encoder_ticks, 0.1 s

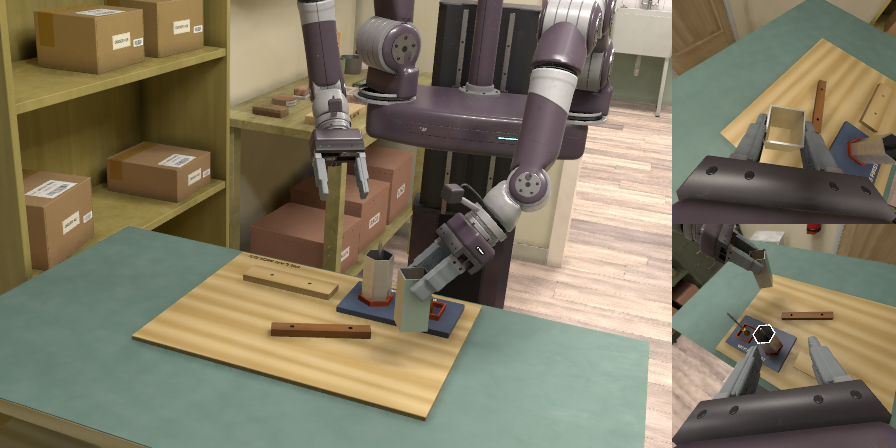R joints 46 0 68 124 117 53 -15, 306 -218 1065, 67 32 -67, 44 -90 1, 66. L joints -12 47 36 69 94 37 38, 547 -51 1015, 27 -67 -69, -93 -36 -2, 47. Torso joints 878. Camera 1643 23 1544, -91 -17 -37, -21 98 6
2576,2049,2818,3460,3380,2646,1879,66,1912,2582,2458,2838,3113,2469,2483,47,878

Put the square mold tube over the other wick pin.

2575,2049,2818,3460,3381,2646,1879,66,1920,2494,2476,2926,3045,2514,2466,38,878
